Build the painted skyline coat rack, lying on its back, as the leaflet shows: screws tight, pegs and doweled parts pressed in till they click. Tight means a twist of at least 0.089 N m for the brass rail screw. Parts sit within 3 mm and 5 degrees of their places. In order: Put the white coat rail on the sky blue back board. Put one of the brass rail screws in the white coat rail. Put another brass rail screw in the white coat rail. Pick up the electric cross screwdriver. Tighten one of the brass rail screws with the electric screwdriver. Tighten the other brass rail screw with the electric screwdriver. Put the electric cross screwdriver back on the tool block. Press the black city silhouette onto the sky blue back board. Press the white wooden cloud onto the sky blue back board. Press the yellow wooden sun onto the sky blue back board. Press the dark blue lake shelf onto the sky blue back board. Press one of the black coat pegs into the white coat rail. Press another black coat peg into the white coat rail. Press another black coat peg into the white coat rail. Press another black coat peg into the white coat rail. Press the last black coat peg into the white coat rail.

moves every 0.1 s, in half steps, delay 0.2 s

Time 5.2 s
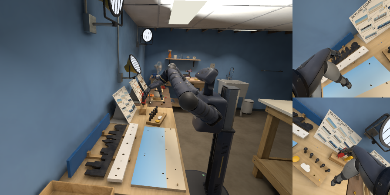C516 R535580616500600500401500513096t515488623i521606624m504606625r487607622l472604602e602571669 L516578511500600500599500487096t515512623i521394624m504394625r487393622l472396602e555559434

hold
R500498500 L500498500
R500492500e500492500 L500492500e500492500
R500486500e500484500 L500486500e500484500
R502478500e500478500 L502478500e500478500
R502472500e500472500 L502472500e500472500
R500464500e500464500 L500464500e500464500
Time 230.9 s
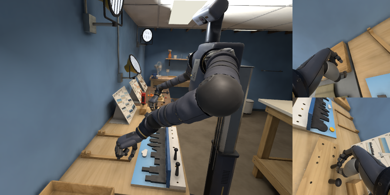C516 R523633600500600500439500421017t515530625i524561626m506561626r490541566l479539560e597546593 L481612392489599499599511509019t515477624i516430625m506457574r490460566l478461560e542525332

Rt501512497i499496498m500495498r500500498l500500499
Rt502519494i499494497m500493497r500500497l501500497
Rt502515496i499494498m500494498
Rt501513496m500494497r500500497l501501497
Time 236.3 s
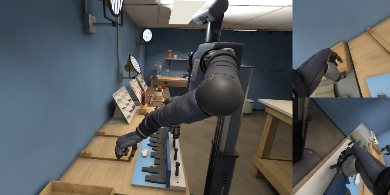C516 R551629470499600495516495401014t516531624i523560626m506560625r490543556l478542551e596585554 L481612391489599499599511509019t515477624i516430625m506457574r490460566l478461560e542525332

hold
R500510502t502526491i497487495m499487494
R500516500t503533486i497483493m499484492
R500518500t504533485m499483491
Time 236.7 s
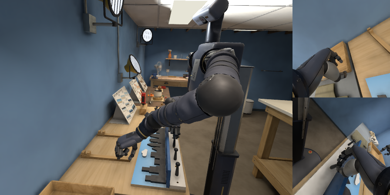C516 R551630470499600495516495401014t515532624i524560625m506560625r490543556l478542551e596585554 L481612392489599499599511509019t515477624i516430625m506457574r490460566l478461560e542525332

R500520502t504533485i497482493
R500522502
R502524504
R500518502
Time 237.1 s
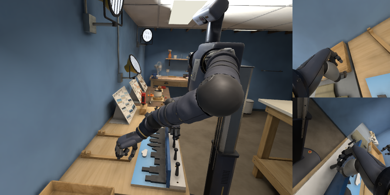C516 R551631470499600495516495401012t515533624i525559625m506560625r490543556l478542551e596585554 L481612392489599499599511509019t515477624i516430625m506457574r490460566l478461560e542525332

hold
R500518502
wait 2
R500510502t502518494i498491497m500491496
R500504502t500500501i500499500m500499500
R500502500t500498500i500501500m500501500
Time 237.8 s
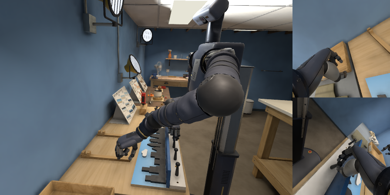C516 R551632470499600495516495401013t515532624i525560625m506561625r490543556l478542551e596585554 L481612392489599499599511509019t515477624i516430625m506457574r490460566l478461560e542525332

R500502500t500498500i500503500m500502500e504502494
R500488502t500498499i500504500m500504500e502502496
R500474500t500493500i500509500m500508500r500499502l500499501e498500500
R500470500t500492500i499510500m500509500r500497503l501497503e496498502
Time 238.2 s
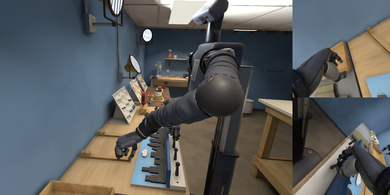C516 R551631470499600495516495401019t515529624i525563626m506563625r490543556l478542551e597586553 L481612392489599499599511509019t515477624i516430625m506457574r490460566l478461560e542525332

R500476500t500494500i499507500r500498506l500498505e496498500
R500486500r500499504
R500494500l500500502
Rr500500502l501500502
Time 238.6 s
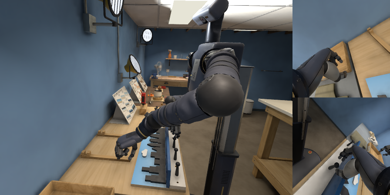C516 R551626470499600495516495401035t515522624i524572626m506572625r490540561l478539555e596585554 L481612392489599499599511509019t515477624i516430625m506457574r490460566l478461560e542525332

Rr500500502
Rr500500502
Rr500500502l500500502
Rr500500502
Rr500500502l500500502
R500498504
R499492520500502500500
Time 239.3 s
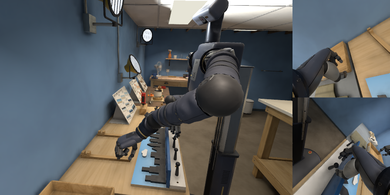C516 R551626470499600495516495401035t515522624i524572626m506572625r490540565l478539559e596585554 L481612392489599499599511509019t515477624i516430625m506457574r490460566l478461560e542525332

R497484544500506500500
R495474572500514500500
R493470598500520500500e535444577
R488472615502526498500e542426585
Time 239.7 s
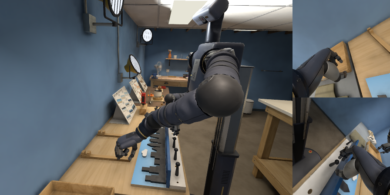C516 R550622479499600495511495401035t515522624i524572626m506572625r490540566l478539559e599580562 L481612391489599499599511509019t515477624i516430625m506457574r490460566l478461560e542525332

R486476623502530498500e542410587
R481484625502532500500e540398583
R479492625502534500500e535394573
R477498627502534500500e530394558
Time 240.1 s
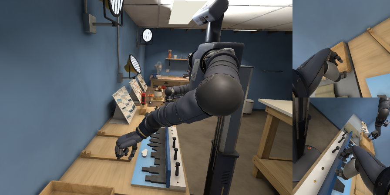C516 R547617505499600496489496401035t515522624i524572626m506572625r490540566l478539559e608561580 L481612392489599499599511509019t515477624i516430625m506457574r490460566l478461560e542525332

R475502629502534500500e527406542
R475506629502536498500e531430522
R477508627502536498500e536456504
R477510627504534500500e537480492
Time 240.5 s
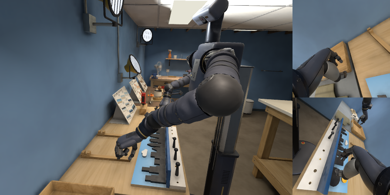C516 R541617533499600497463497407035t515522624i524572626m506572625r490540566l478539559e614542590 L481612392489599499599511509019t515477624i516430625m506457574r490460566l478461560e542525332

R477512627504534500500
R479512627502534498500
R479512627502536498500
R479514629502536498500
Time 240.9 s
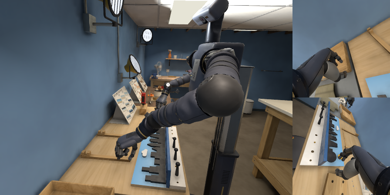C516 R536619560499600498441498419035t515522624i524572626m506572625r490540566l478539559e621540588 L481612391489599499599511509019t515477624i516430625m506457574r490460566l478461560e542525332

R479514627502534498500e488510501
R479512627502534498500e480508507
R479512625502536498500e473510508
R482512613502534500500e471512508
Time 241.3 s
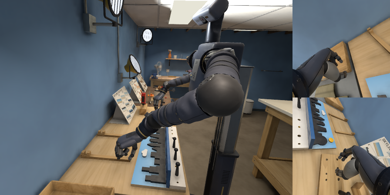C516 R532621588500600499422499438035t515522624i524572626m506572625r490540566l478539559e618542588 L481612392489599499599511509019t515477624i516430625m506457574r490460566l478461560e542525332

R485510597502528500500e469510508
R489508571502520498500e474508506
R491506545502514500500e482504505
R497504522502508500500e492502503
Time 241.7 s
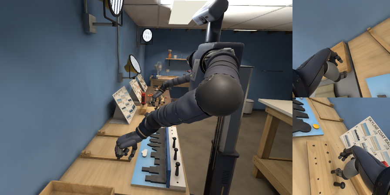C516 R528623610500600500410500456035t515522624i524572626m506572625r490540566l478539559e612545589 L481612392489599499599511509019t515477624i516430625m506457574r490460566l478461560e542525332

R500500506
hold
R500500500500500500500
R500500500
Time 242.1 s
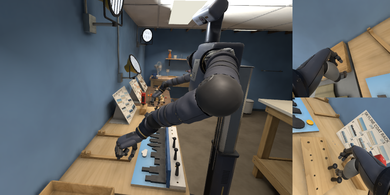C516 R528624613500600500409500459035t515522624i524572626m506572625r490540566l478539559e611545590 L481612392489599499599511509019t515477624i516430625m506457574r490460566l478461560e542525332

hold
hold
R502512500
R502526500
R500532500
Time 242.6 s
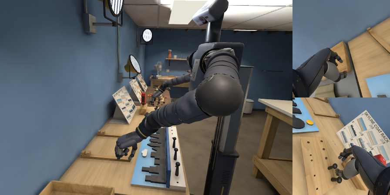C516 R528625613500600500409500459035t515522624i524572626m506572625r490540566l478539559e611546589 L481612392489599499599511509019t515477624i516430625m506457574r490460566l478461560e542525332

R500530500
R500526500
R500520500
R500510500
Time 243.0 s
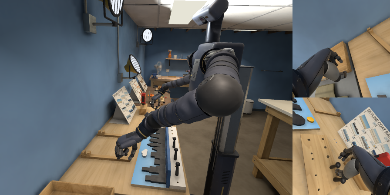C516 R528631613500600500409500459035t515522624i524572626m506572625r490540566l478539559e609550588 L481612392489599499599511509019t515477624i516430625m506457574r490460566l478461560e542525332

hold
hold
Rt500503500i500495500m500496500
Rt500504500i500494500m500495500
Ri500494500m500495500
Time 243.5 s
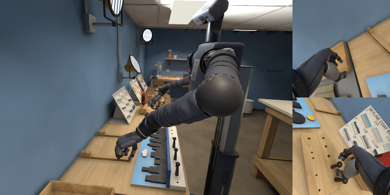C516 R528633613500600500409500459034t515522624i524571626m506571625r490540566l478539559e608551587 L481612392489599499599511509019t515477624i516430625m506457574r490460566l478461560e542525332

Rt500503501i500494500m500495500
Rt500503501i500494500m500495500
Rt500504500i500494500m500495500
Rt500506500i500493500m500495500
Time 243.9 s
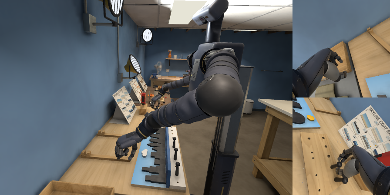C516 R528633613500600500409500459022t515526625i524563626m506565625r490540566l478539559e608551587 L481612392489599499599511509019t515477624i516430625m506457574r490460566l478461560e542525332

Rt500506500i500493500m500495500
Rt500501500i499498499m500495500
Rt500506498i499496498m500498499
Rt501513496i498494497m500496497r500500498l501500498
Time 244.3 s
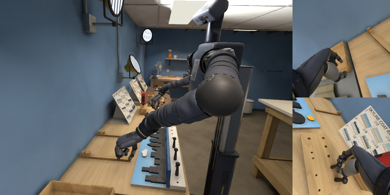C516 R528633613500600500409500459016t515528625i525558627m506560626r490540566l478539559e608551587 L481612392489599499599511509019t515477624i516430625m506457574r490460566l478461560e542525332

Rt502519494i498492497m500495497r500500497
Rt502514496i498493498m500495498l501500497
Rr500500497
Ri499492498r500500497l501500497
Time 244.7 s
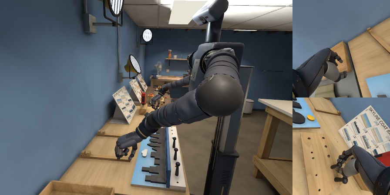C516 R528633613500600500409500459014t515530624i524558626m506560625r490540563l479539557e608551587 L481612392489599499599511509019t515477624i516430625m506457574r490460566l478461560e542525332

hold
Rr500500497l500500498
Ri498492497l500500498
R500490500
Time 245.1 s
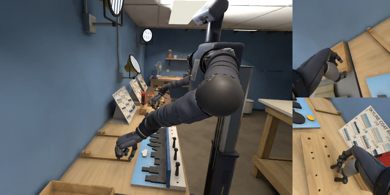C516 R528633613500600500409500459014t515530624i524558626m506560625r490540560l479539554e608551587 L481612392489599499599511509019t515477624i516430625m506457574r490460566l478461560e542525332

R500480500t502514496m499494497r500501498l500501498
R502474500r500501498
R504474498t502515496i498491497
R507476484500494500500r500501499l500501499
